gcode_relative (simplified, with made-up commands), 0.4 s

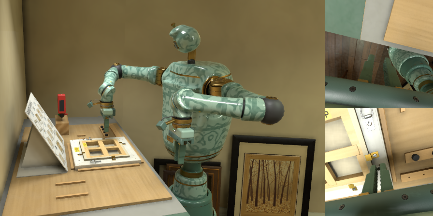R 390 -262 969, 0 -1 -100, -18 -98 1, 8. L 358 391 1045, 0 0 -100, -16 -99 0, 21. Base. Camera 925 1208 1450, -50 -84 -22, -86 50 5

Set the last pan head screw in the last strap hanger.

T1 G91 G1 X48.3 Y99.9 Z-1.3 A0.0 B0.0 C0.0 S0.0
